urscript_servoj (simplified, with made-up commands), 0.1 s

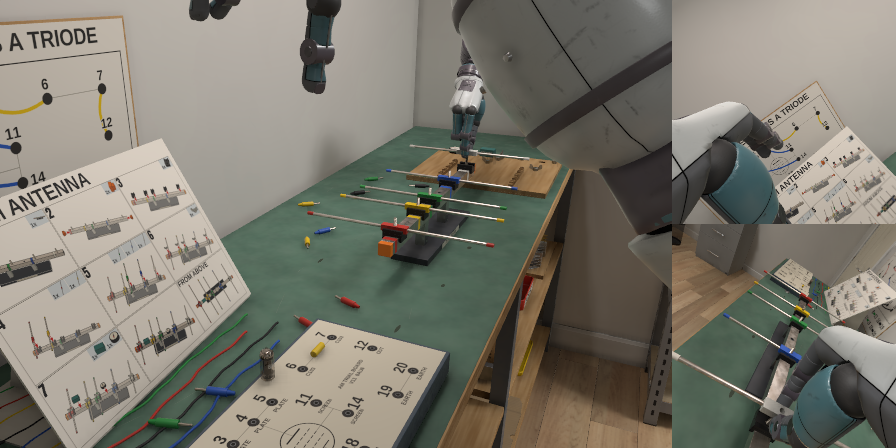R joints 99 65 -93 93 125 -63 -75, 648 -331 140, -3 6 -100, 2 100 6, 1, tips 22 43 153, 24 72 155, 9 56 79. L joints 34 58 28 114 69 -78 1, 625 548 452, 42 -7 -91, -89 16 -42, 119, tips 21 14 152, 30 -130 154, 6 -130 154. Torso joints 508. Base. Camera 286 1056 498, 42 -83 -37, -89 -45 0
right: servoj([1.7201, 1.1385, -1.6292, 1.6153, 2.1890, -1.0972, -1.3022])
right: rq_move(254)
right: set_thumb([0.022, 0.043, 0.153])
right: set_index([0.024, 0.072, 0.155])
right: set_middle([0.009, 0.056, 0.079])
left: servoj([0.5891, 1.0128, 0.4865, 1.9977, 1.2071, -1.3618, 0.0154])
left: rq_move(0)
left: set_thumb([0.021, 0.014, 0.152])
left: set_index([0.030, -0.130, 0.154])
left: set_middle([0.006, -0.130, 0.154])
set_torso([0.508])
set_base([0.000, 0.000, 0.0000])

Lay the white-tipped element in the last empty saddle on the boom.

right: servoj([1.7119, 1.1358, -1.6285, 1.6118, 2.1877, -1.0914, -1.3070])
right: set_thumb([0.023, 0.053, 0.150])
right: set_index([0.026, 0.061, 0.151])
right: set_middle([0.009, 0.056, 0.078])
left: set_thumb([0.021, 0.013, 0.152])
